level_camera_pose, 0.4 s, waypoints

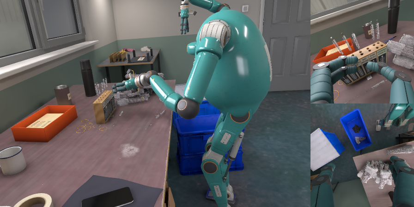R 209 132 1800, 0 100 0, -33 0 -95, 126, tips 0 -75 146, 12 74 147, -12 74 147. L -246 371 1248, -88 33 35, 45 32 84, 18, tips 0 18 130, 12 -17 131, -12 -17 131. Base. Camera 1273, -3 35 94, 100 8 0
R552533700500600500467500405126t500500500i500500500m500500500 L438593562412533535545532584018t500500500i500500500m500500500 B500500500

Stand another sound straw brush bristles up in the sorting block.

L442602564433563539572541556018 B501500500
